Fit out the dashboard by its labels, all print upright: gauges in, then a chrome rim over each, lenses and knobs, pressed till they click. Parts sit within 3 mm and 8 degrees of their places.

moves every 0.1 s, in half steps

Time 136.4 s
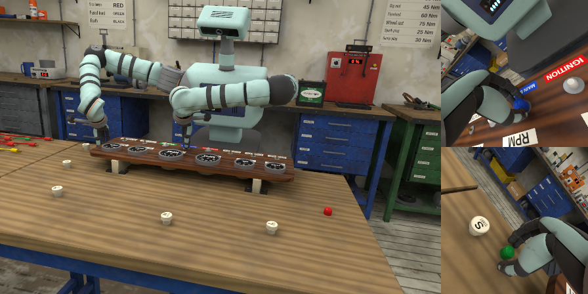C518 R390597524499600500504500600031t513517605i520560605m506561606e377514560 L475582499501600504513504401014t513475604i520448605m505449605e545526468

R501498502t500513500i500489500m500489500 Lt500501500i501499500m500498500
R503500501t500505499i500498499m500497499 L503500501t500501500i501498500m500498500
R503498501t501509497i499497498m500496498 Lt500502500i500497500m500497500
R503496501t502515494i499494497m499494496 L503496503t500506500i500493500m500494500
Ri499493498m499493497 L503492503t500507500i499493500m500493501
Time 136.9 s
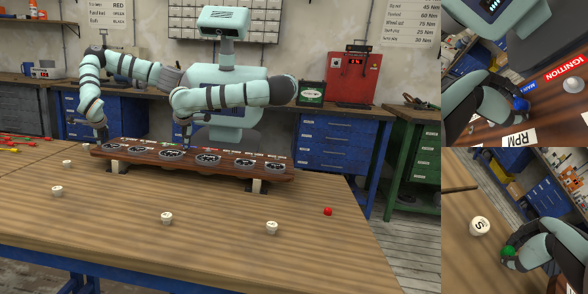C518 R390597524500600501504499600015t513526604i520553605m506553605e377514559 L475582499501600504513504401021t513479604i521444605m505445604e545527468

R501492504i499492498m499492497 L503490501t500504500
R501484504t501513496 L502476499m500496501
R503478501 L503462497
R503472501t500513496 L506472483496500500500
R503470501 L507490469492500501500
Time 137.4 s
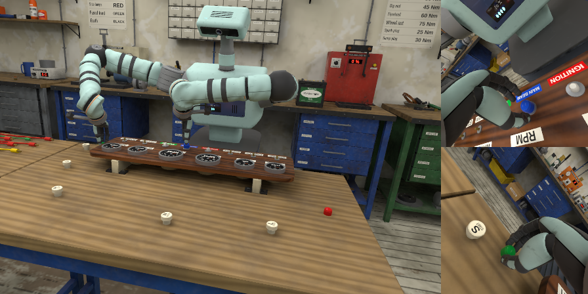C518 R390593525500600500504500600014t513526604i520552605m505552605e377513561 L475577497501600502513502401031t513483604i520439605m505439606e546523468

R503480501 L504496477
R503490501
hold
hold
L503510503498500501500
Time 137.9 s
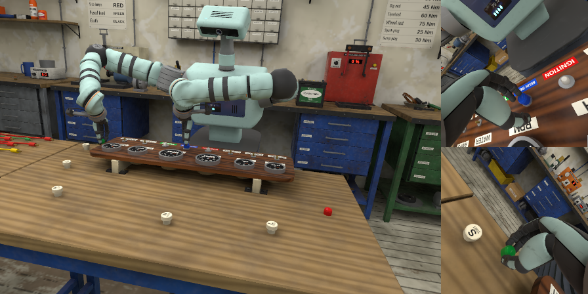C518 R390591525500600501504499600014t513526604i520552605m505552605e377513562 L475577494500600500513500401031t513483604i520439605m505439606e547522468

L503524501
L502524499
L501526497m501500500
L500526496i499498501
L502522493
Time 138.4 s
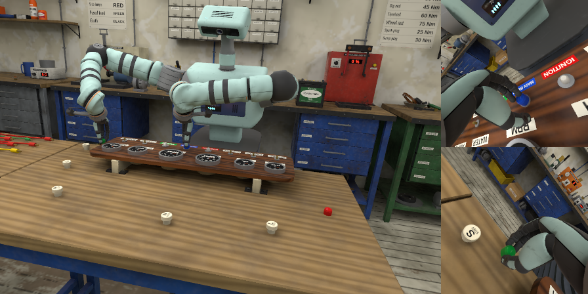C518 R391590525500600500504500600014t513526604i520552605m505552605e378513562 L475579495500600501513501401029t513483604i520441604m505440605e546524468

L503506497i499497502m501498500
L504488499i499497502
L503486501i499497502m501498500
Li500499500m500500501
Li500501500
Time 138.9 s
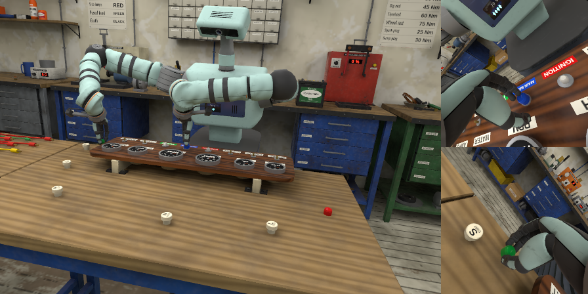C518 R390591524500600501504499600014t513526604i520552605m505552605e377513562 L475577494500600500513500401032t513483604i519437606m506438605e547522468

Lm499501500
R503492501 L504496500t500502500i500499500m500498500
R512466497497500499500 L512488493500502500500
R528438494 L526478483500506500500m500498500
R556432484 L552480469500514500500
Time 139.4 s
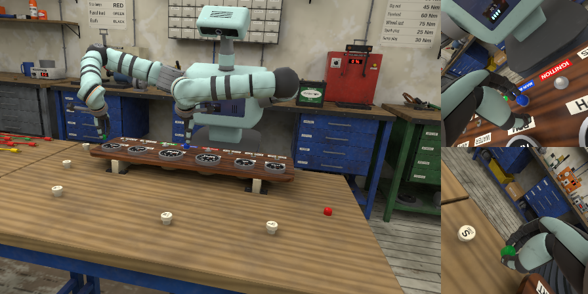C518 R393584524500600499504501600014t513526604i520552605m505552605e378512565 L478575492500600500511500401035t512484604i520437606m506437606e549520468

R587438475 L577486450500522500500
R609452466e514476426 L595492435500528500500
R620466462e520474408 L605496427500530500500
R623480463e528482397 L606496426499530498500
R625492464e536492389 L605494427499532498500
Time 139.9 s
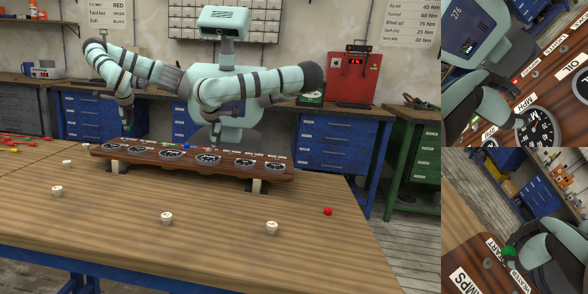C518 R425573513499600499503501600014t513526604i520552605m505552605e384506539 L506573472499600500483499401035t512484604i520437606m505437605e569513468

R625498464499502498500e544500388 L605496429499532498500
R622500465e554506391 L607498428499532498500
R612502467e556510403 L606500426499532498500
R595504474e555510421 L606500426499530498500
R563506484e537516447 L605502427499530498500
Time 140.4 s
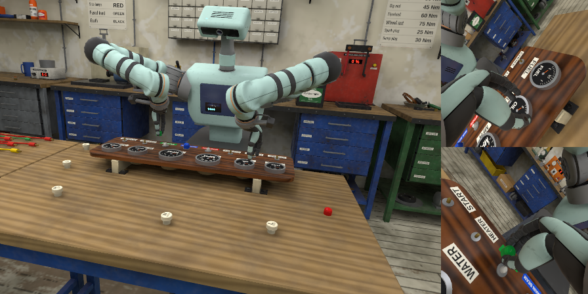C518 R452574505499600499504501600014t513526604i520552605m505552605e396507518 L532574454499600500458500409035t512484604i520437606m505437605e578508470

R531506492t499513496e519514471 L605502429497532497500
R513504499e508506488 L605508429497532497500
Re503502497 L605516427499532498500
L605522427499532498500
L603526428497532497500
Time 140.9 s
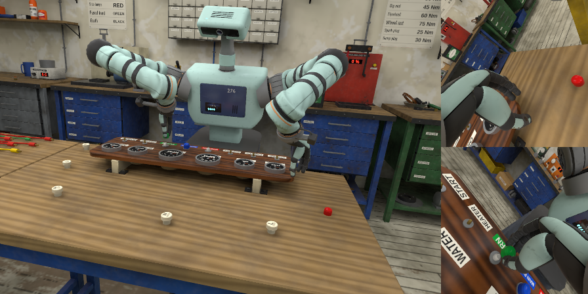C518 R456575504500600499504501600014t511526604i520552605m505552605e399508515 L560578434499600501433500425035t512484604i520437606m505437605e583506472

L595528435497528497500
L578528448497524499500
Rt502514496 L551528465497516499500
L524526484497508499500
L509516495
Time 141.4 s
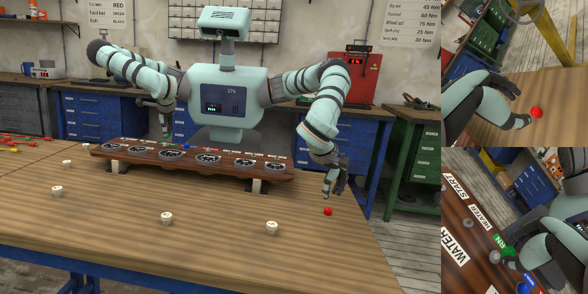C518 R456575504500600499504501600014t511526604i520552605m505552605e399508515 L578586421499600500421499439035t512484604i520437606m505437605e584513470

hold
hold
hold
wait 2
R498500501 L499496503
hold
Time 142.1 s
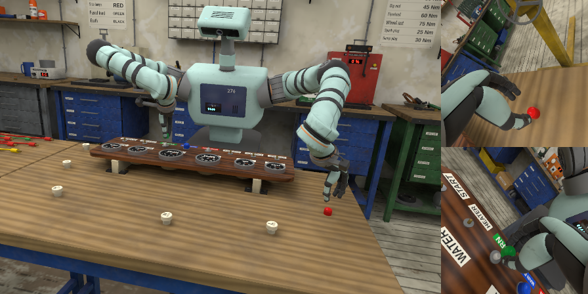C518 R456575503500600499504501600014t511526604i520552605m505552605e399509515 L578587421500600499421499439035t512484604i520437606m505437605e584513470

hold
L500496504
hold
L499502503
R499508503504500499500 L495530504502502499500
R499518503508500499500 L494554507
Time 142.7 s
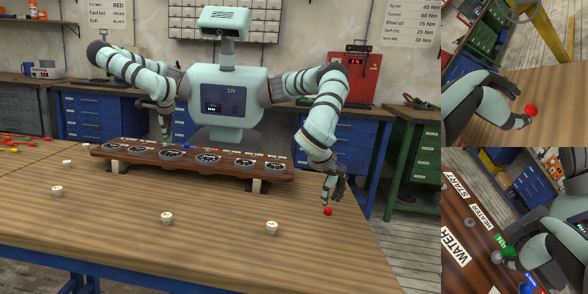C518 R456577504501600501504499600014t511526604i520552605m505552605e399509514 L577591421500600500420500439035t512484604i520437606m505437605e583515470

R498518501 L495546504
R501514502t503514496 L499524503
R501514504 L500508504
R500516504
hold
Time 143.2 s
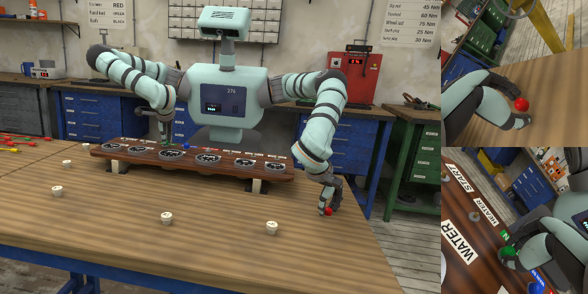C518 R456582504500600503504497600014t513526604i520552605m505552605e399513513 L577597421500600500420500440035t512484604i520437606m505437605e583520468

hold
R501498502
hold
Rt501511497i499495499m500495498 Lt500497500i500504500m500503500
Rt500504499i499498499m500498499 L501494502t500491500i500510500m500509500
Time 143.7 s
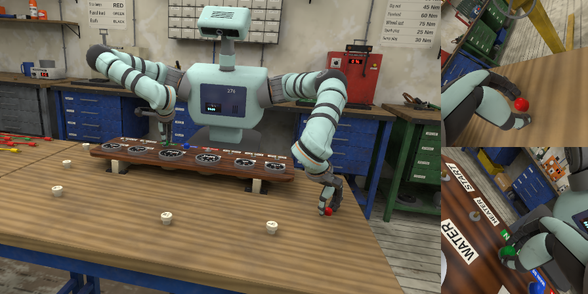C518 R456582504500600503504497600014t513526604i520552605m505552605e399513512 L577597421500600500420500439032t513483604i520438606m505438605e583520468

Rt500499500i500501500m500501500 Lt500488500i500513500m500512500
Rt500499500i500501500m500501500 Lt500489500i500507500m500511500
Rt500498500i500502500m500502500 L501498502t500496500i500506499m500506499
Rt500498500i500502500m500502500 Lm500501499
R501496502t500494500i500506500m500507500 Lt501492497i499507498m500503498
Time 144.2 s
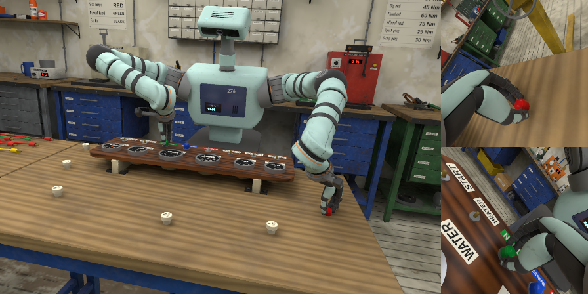C518 R456582504500600503504497600019t513523604i520555605m505555605e399513512 L577597421500600500420500439016t512476605i520448606m505448605e582520468

R501494502t500494500i500506500 L499494503t502488496i499507498m500504498
R499490503 L500492504t502489496
R499478503t500498500i500503500m501503500 L501486504t502488497i499508498m500506498
R501466497 L501478504i499509498
R502474482496500500500 L499470503t501489497
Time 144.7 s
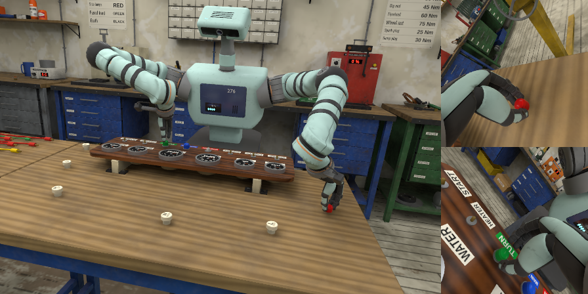C518 R456577502501600502504498600031t512517604i520561605m505561605e399510513 L577594421500600500420500440014t513475604i521449606m506449605e583518469

R500490472494500500500 L499470503
R499498481 L501480502
hold
R501498502
hold
R501498502 L500496504
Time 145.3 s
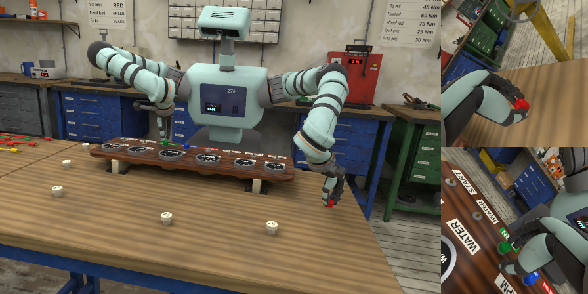C518 R456577499500600500504500600031t512517604i520561605m506561605e400510513 L577591421500600500420500439014t512475604i521449606m506449605e583516469

R501510502
R501520502498500501500 Lt502487496m499504498
R498520501
R497522499
R496522495
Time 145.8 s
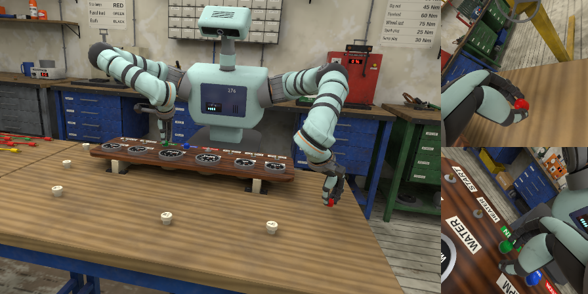C518 R456579499500600501504499600031t512517604i521562604m505560604e401511512 L577590422500600500420500439014t512475604i521449606m505449605e583516469

R496518495i499498501m500501502
R497500499m500501502
R500484500
R501482502m500501502
Rm500500501
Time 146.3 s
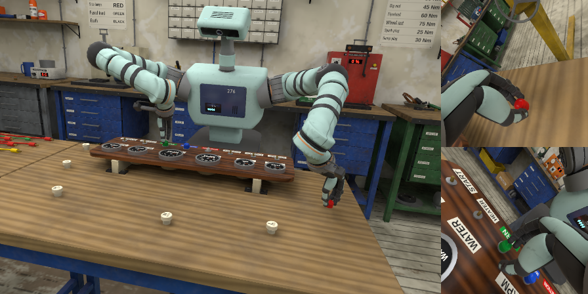C518 R456577498500600500504500600031t512517604i520561606m505562606e401510512 L577591421500600500420500439014t512475604i521449606m505449605e583516469

Rm500500499
Ri500501500
R498494501500502500500t500498500i500503500m500502499 L500494504
R491486493500508500500t500495500i500506500m500505500 L491480510
R483480483500520500500 L478462521
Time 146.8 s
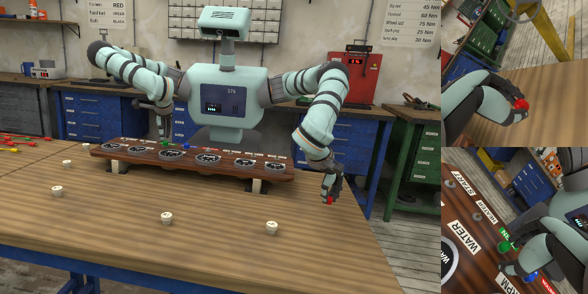C518 R455575497500600499509501600037t512515604i520564606m505564605e400510513 L576588422500600500420500440014t512475604i521449606m505449605e583514470

R463482461500544500500 L455452543497500499500t503488497i498509497m500504499
R444488440500566500500 L433452565t503487496
R429494423500582500500e470510529 L417454578t503486496i497510496m500505499
R423500412500590500500 L408458583t503484495i497511496m500506498
R422502410498592501500 L405466587t503483495
